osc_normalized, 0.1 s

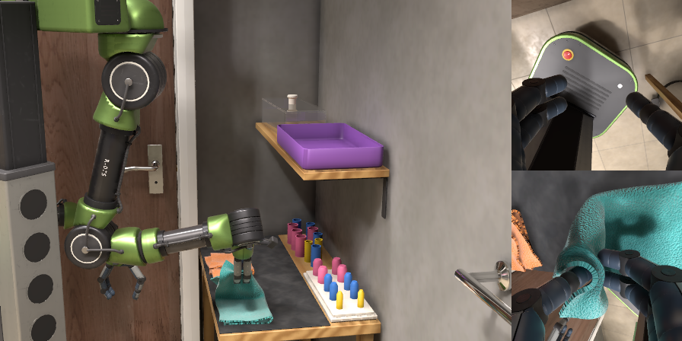R 330 -301 829, 29 27 -92, -67 -63 -40, 2, tips 0 -10 143, 12 9 145, -12 9 144. L 257 60 703, 0 0 -100, 45 -89 0, 56, tips 0 37 145, 12 -36 147, -12 -36 146. Base. Camera -868 -1265 1480, 77 59 -24, 61 -79 0

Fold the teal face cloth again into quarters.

[-0.029, -0.024, -0.021, 0.031, -0.034, 0.000, 1.00, 0.000, 0.000, 0.000, 0.000, 0.000, 0.000, 0.000, 0.000, 0.000, 0.000, 0.000, 0.000, 0.000, 0.000, 0.000, 0.12, 0.000, 0.000, 0.000, 0.000, 0.000, 0.000, 0.000, 0.000, 0.000, 0.000, 0.000, 0.000]
